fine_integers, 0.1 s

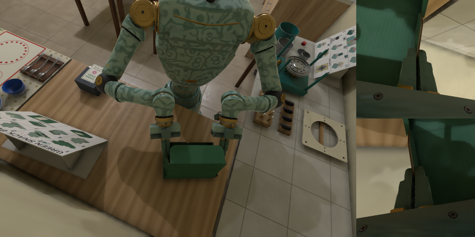R 578 -125 939, 77 10 -63, -15 99 -2, 2. L 568 103 939, 76 -3 -64, 6 100 2, 2. Base. Camera 746 -153 1587, -45 10 -89, -1 99 12
57813,-12519,93889,-1771,22500,585,201,56781,10282,93935,755,22684,-104,195,0,0,0

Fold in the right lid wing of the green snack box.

57525,-11780,93610,98,22312,71,0,56646,9647,93264,-975,22480,663,19,21,0,1
